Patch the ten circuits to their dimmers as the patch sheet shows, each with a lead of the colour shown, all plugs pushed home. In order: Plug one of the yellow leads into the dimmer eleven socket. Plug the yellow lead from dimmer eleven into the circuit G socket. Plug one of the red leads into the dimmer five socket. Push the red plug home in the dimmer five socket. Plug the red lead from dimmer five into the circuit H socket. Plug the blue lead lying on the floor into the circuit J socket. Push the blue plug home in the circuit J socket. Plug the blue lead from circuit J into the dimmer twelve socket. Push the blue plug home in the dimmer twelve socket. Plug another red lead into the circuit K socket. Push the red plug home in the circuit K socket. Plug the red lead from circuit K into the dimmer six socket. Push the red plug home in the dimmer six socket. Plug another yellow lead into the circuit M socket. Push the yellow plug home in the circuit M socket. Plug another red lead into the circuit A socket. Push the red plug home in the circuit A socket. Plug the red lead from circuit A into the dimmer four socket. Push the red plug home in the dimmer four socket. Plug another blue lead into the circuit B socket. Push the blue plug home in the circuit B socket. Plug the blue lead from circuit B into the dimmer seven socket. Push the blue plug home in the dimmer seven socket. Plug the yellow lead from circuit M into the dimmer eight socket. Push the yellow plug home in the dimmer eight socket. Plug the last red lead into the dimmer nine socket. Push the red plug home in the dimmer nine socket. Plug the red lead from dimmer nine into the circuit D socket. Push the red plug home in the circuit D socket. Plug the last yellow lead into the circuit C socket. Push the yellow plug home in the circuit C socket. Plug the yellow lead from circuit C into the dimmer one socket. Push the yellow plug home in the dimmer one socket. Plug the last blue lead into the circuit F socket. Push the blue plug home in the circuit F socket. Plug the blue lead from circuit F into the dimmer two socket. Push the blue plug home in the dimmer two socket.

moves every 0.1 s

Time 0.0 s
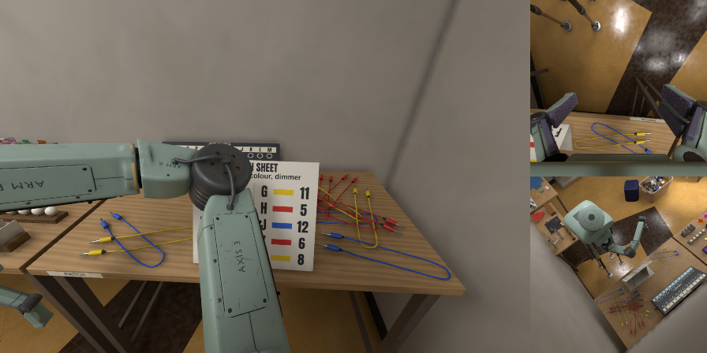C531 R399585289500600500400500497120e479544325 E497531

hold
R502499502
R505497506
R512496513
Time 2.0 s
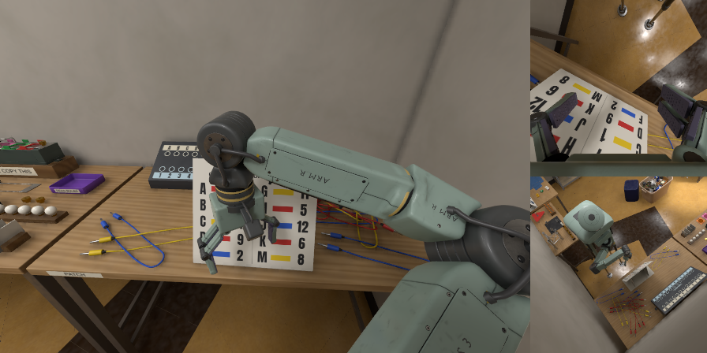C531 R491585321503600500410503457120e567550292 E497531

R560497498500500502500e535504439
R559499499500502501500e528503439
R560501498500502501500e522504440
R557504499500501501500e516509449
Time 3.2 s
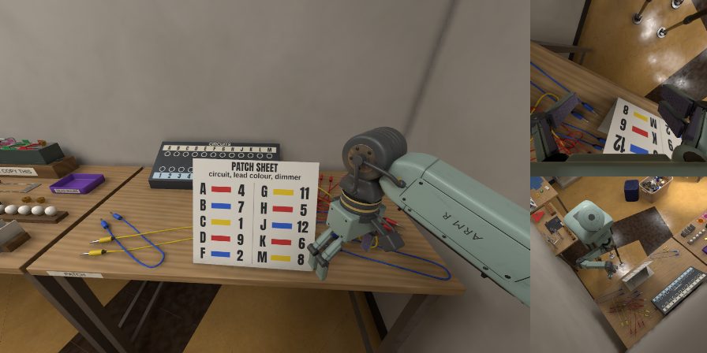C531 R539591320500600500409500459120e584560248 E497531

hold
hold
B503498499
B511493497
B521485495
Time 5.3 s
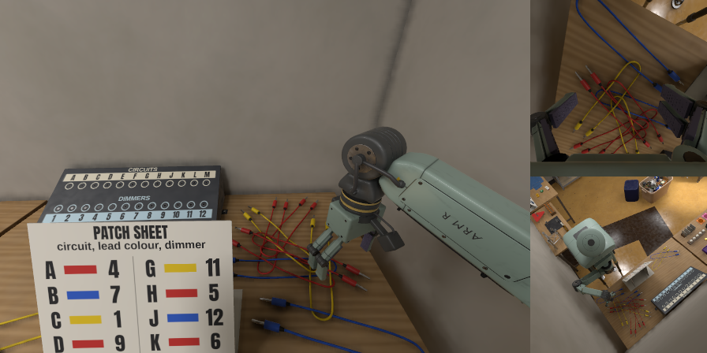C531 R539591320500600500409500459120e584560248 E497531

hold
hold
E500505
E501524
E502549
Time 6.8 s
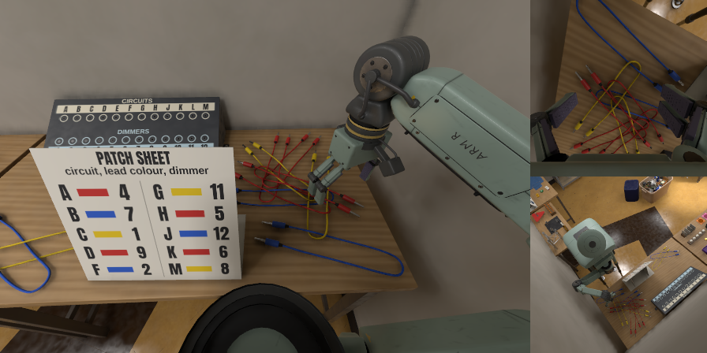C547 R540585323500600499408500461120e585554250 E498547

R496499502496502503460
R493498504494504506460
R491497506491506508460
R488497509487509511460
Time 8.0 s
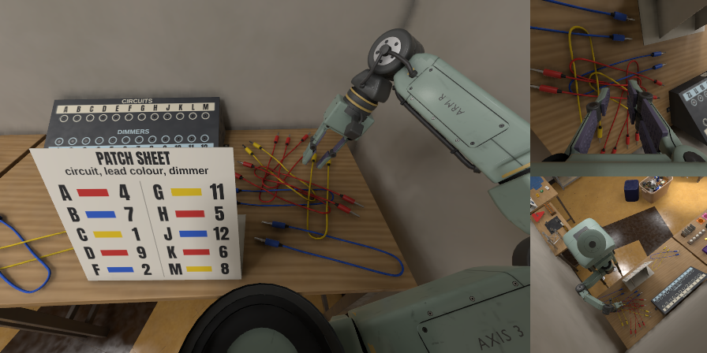C547 R531583348460592499412462528029e583552265 E498547

R511508540516516490500e498491496
R513511540518510486500e497490498
R515513538518505484500
R515516536518501484500
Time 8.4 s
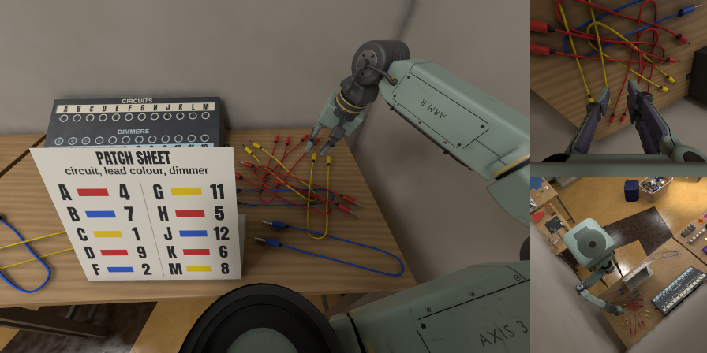C547 R537588365481594527409473531029e581548266 E498547

R515518532516499485500
R512520525511498488500
R508520517507498492500
R505518511505499496500
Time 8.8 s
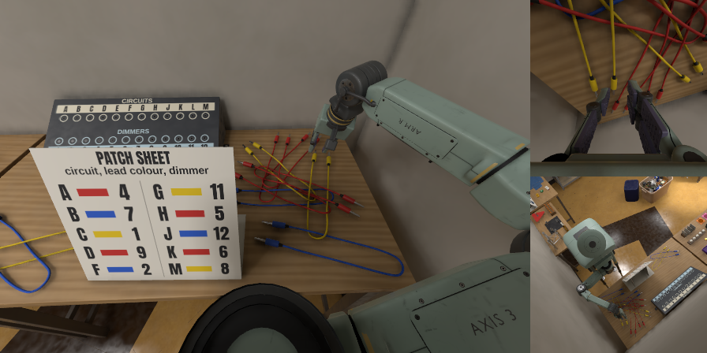C547 R541596374493592538405482527029e581549268 E498547

R503513505
R501508501
R500503500
hold
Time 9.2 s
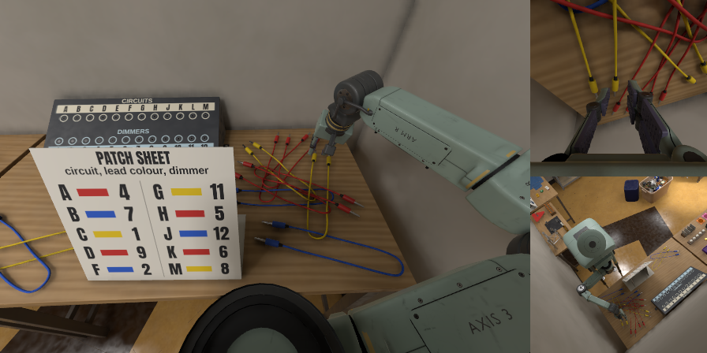C547 R542600375494591541405482526029e582551268 E498547

hold
R501504502503501500500
R501507505506503501500
R501508505509504502500
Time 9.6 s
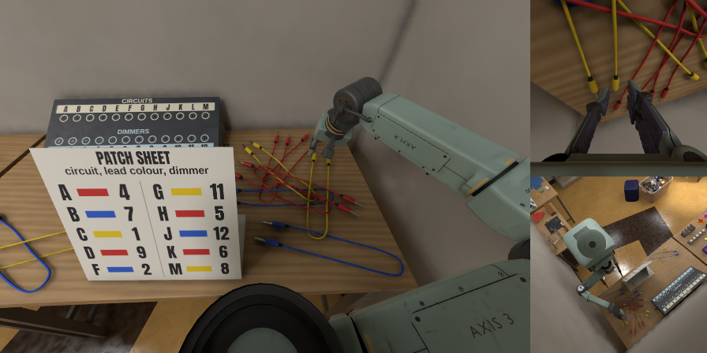C547 R542602376495589545406481527029e583553267 E498547

R501508505511505502500
R501508505512505502500
R501510505512505503500
R502513505511504503500
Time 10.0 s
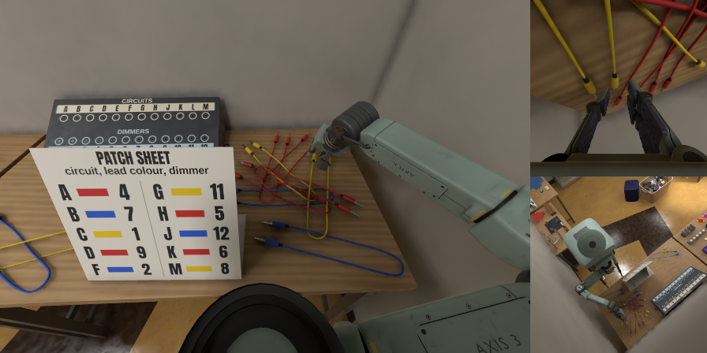C547 R543606379496579562409471531029e585558261 E498547

R501516505509503502500
R501518505
R500518504501501500500
R501515503
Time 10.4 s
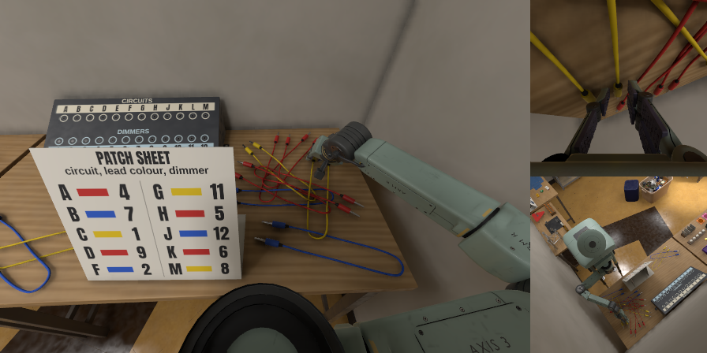C547 R543614381497575566410469531029e586565259 E498547

R500510502
hold
R500504500500500500472
hold
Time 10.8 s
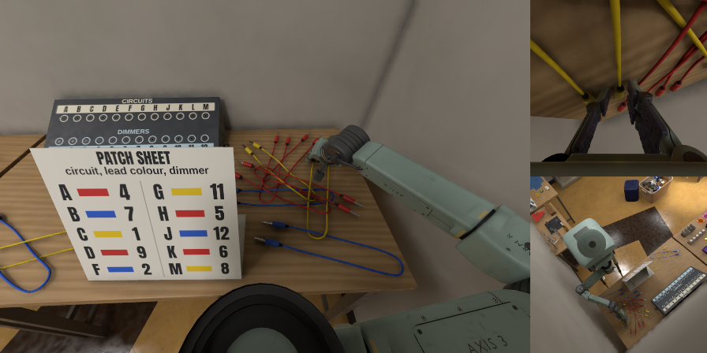C547 R544615381497574567410469531027e586566260 E498547

hold
hold
hold
R499502501
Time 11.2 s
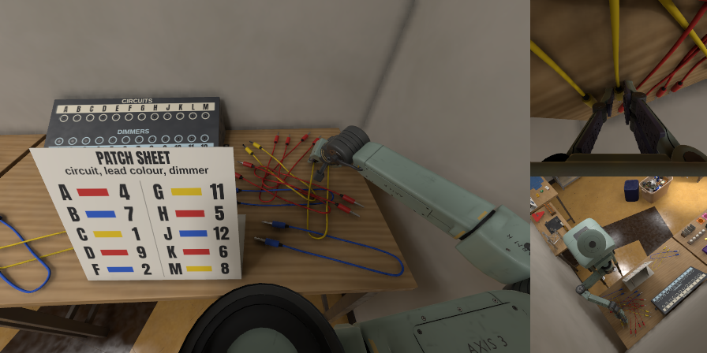C547 R544615381498575567410469531015e586566260 E498547

hold
hold
hold
hold
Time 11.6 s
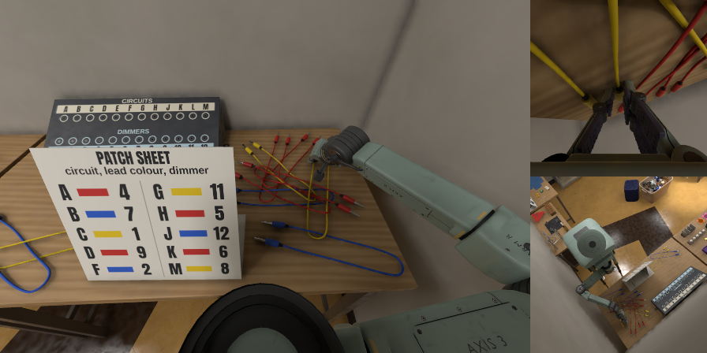C547 R544615381497574567410469531015e586567260 E498547

Re500506502
Re501519502
Re501529503
Re500531503
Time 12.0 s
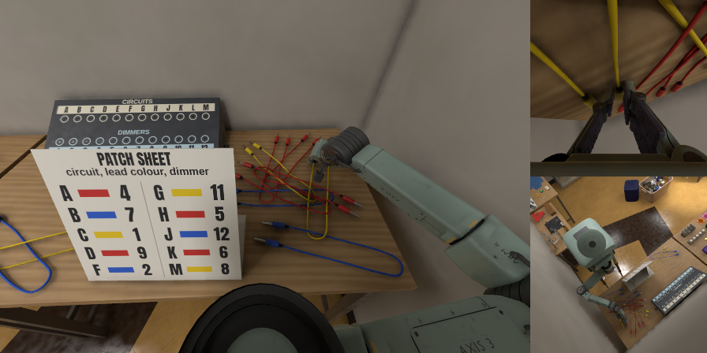C547 R544616381497574567410469531015e587574260 E498547

Re499530503
R500501500e498530503
R500498500e499516501
R500492500501500500500e500496500
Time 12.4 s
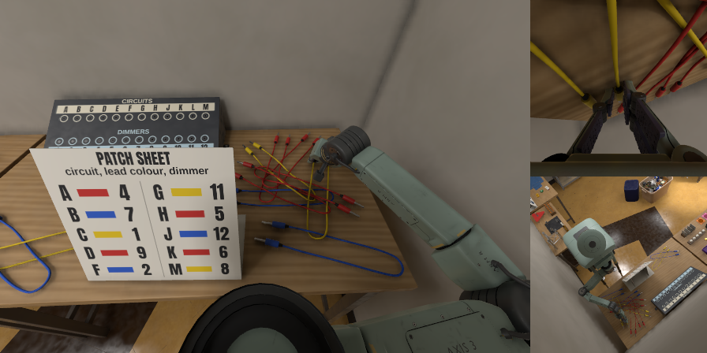C547 R544615381497575567410469531015e586584261 E498547

R499481498502501499500e501485499
R499472495
R498463491500503498500
R497457486498505498500
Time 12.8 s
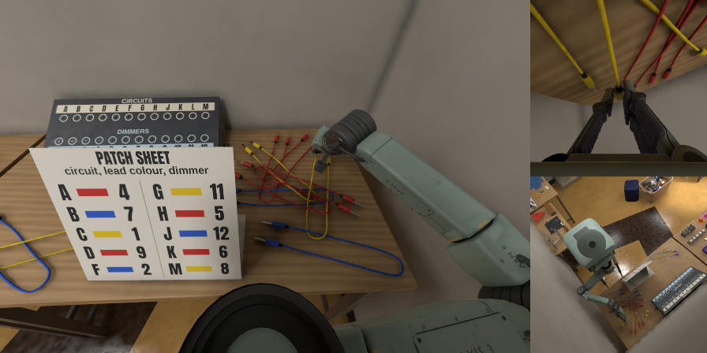C547 R543601378501574568411470534015e587576260 E498547

R495453483497507498500
R495452481496508499500
R495453480496508501500
R495453480497508503500
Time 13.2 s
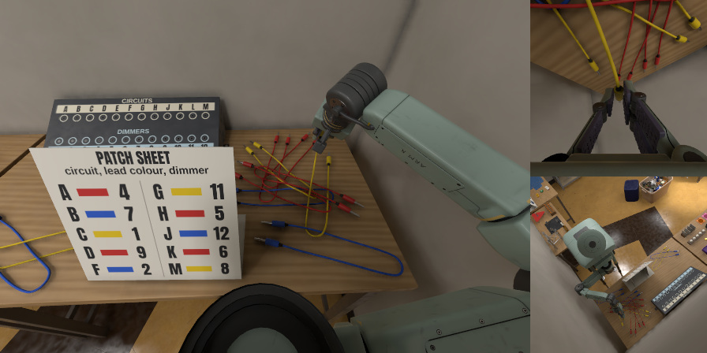C547 R540580370509577563415472545015e585559260 E498547

R495453480497509505500
R494453481497508507500
R494454481498507511500
R495453481500507514500
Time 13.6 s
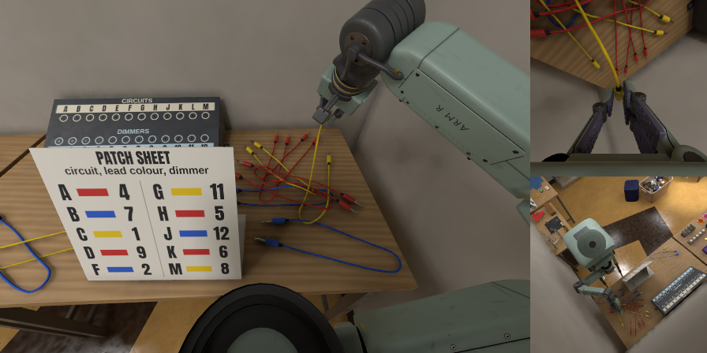C547 R538560361506580560426463556015e583548258 E498547

R495454482502506517500
R494455483503505519500
R494456484505504519500
R495455485508503520500
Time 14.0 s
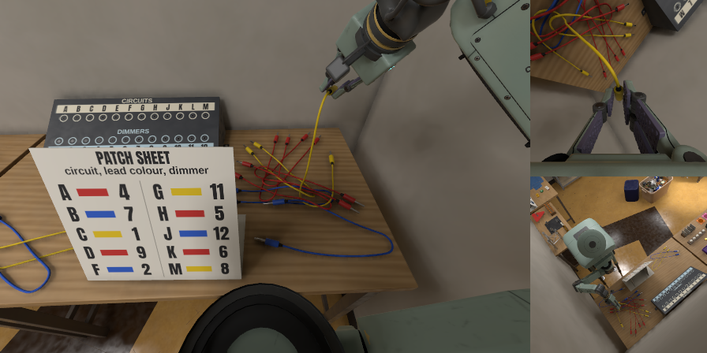C547 R535540353489575566443441557015e583547254 E498547

R495457486509500520500
R495457487510499519500
R495455487512498517500
R495454487514497514500
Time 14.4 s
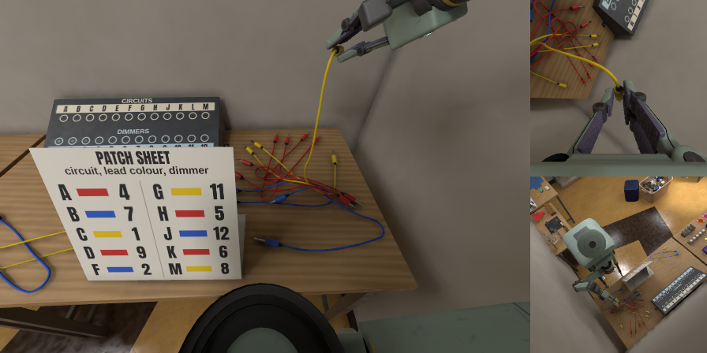C547 R532520347470557577461419544015e584553251 E498547

R496452487515497511500
R496452488516497508500
R496451489517497506500
R496450489518497504500
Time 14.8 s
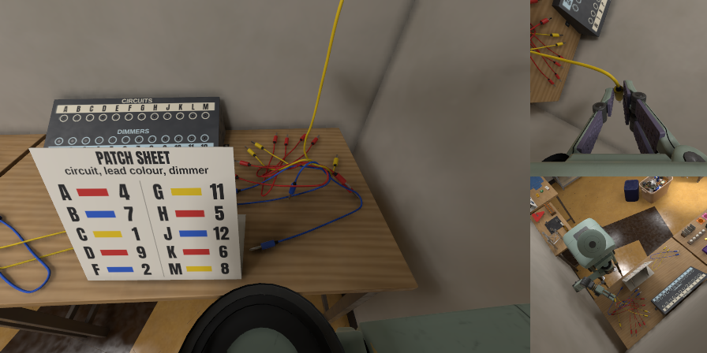C547 R531501343462536585468408524015e585555251 E498547

R496451490517498504500
R497449491516499505500
R498448491515500506500
R498449492513500507500
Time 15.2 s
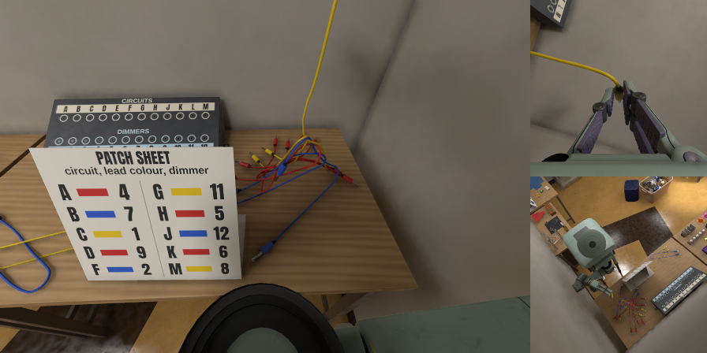C547 R529476338458510590475403499015e584552253 E498547

R498448493511500509500
R498447494510500510500
R498451495508499509500e493483511
R499455497506498508500e492483515
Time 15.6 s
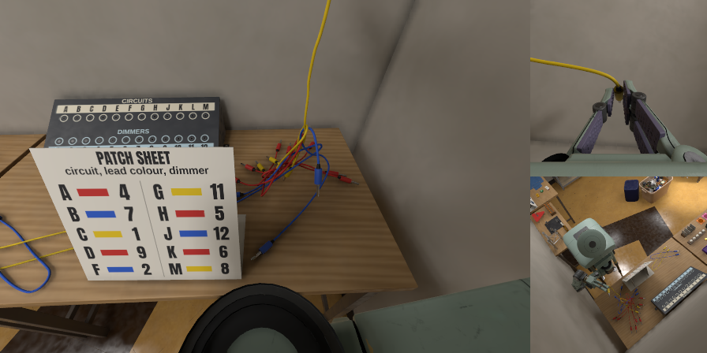C547 R529454336457492590488402486015e581544257 E498547

R500462499505498507500e492484512
R500470499503499506500e493487507
R499480499502499504500
R499487499501499503500
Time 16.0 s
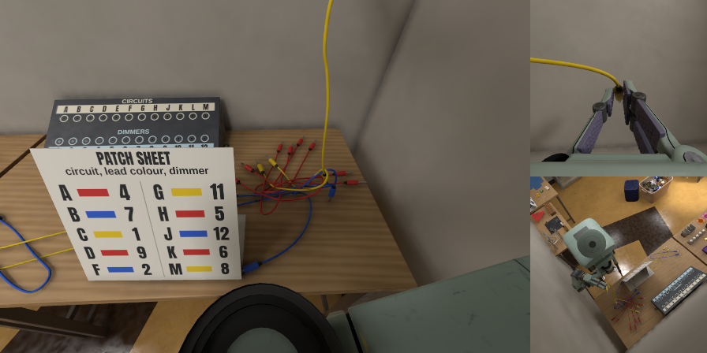C547 R528443335456485588495402481015e578537261 E498547

R501493500
R500496500
hold
hold
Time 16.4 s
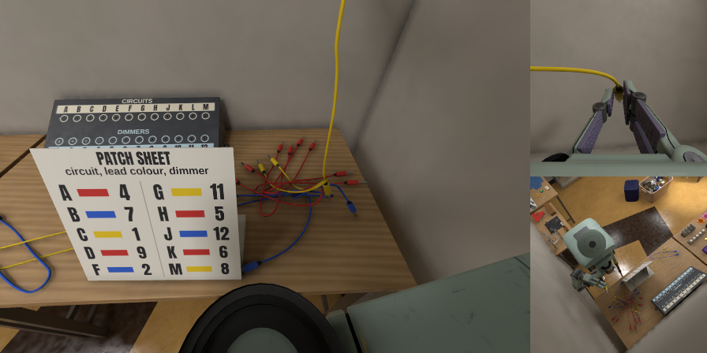C547 R528441335456485588496402481015e577536262 E498547

hold
hold
hold
hold
